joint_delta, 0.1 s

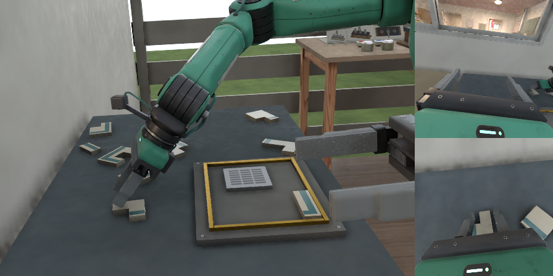R joints 86 5 -103 74 -128 60 73, 736 94 38, 60 12 -79, 20 -98 0, 45. L joints -13 29 43 142 -133 55 -1, 460 475 256, 100 4 -7, 4 -100 -7, 110. Torso joints 590. Base. Camera 539 797 414, 4 -93 -36, -100 -3 -5

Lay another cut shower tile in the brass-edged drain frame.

R497499498497497497500500 B500500500
